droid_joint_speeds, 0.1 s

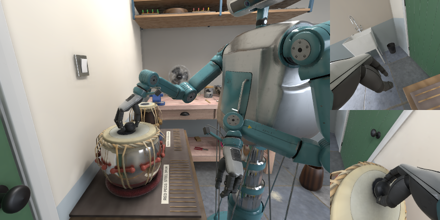R joints 49 1 -37 80 18 -80 18, 568 -9 280, 1 1 -100, 92 38 2, 41, tips 10 17 124, 21 73 125, 4 74 125. L joints -13 18 -37 127 -38 -112 125, 269 238 140, 34 0 -94, 0 -100 0, 11, tips 15 -29 125, 15 -65 126, 6 -44 74. Torso joints 427. Base. Camera 482 638 526, -10 -96 -27, -99 11 -3

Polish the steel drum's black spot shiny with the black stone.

[0.58, -0.43, 0.02, -1.37, 0.04, 0.59, -0.26, 0.72, 0.000, 0.000, 0.000, 0.000, 0.000, 0.000, 0.000, 0.000, 0.000, -0.01, 0.01, 0.02, 0.01, 0.02, 0.01, 0.00, 0.89, 0.000, 0.000, 0.000, 0.000, 0.000, 0.000, 0.000, 0.000, 0.000, 0.000, 0.000, 0.000, 0.00]
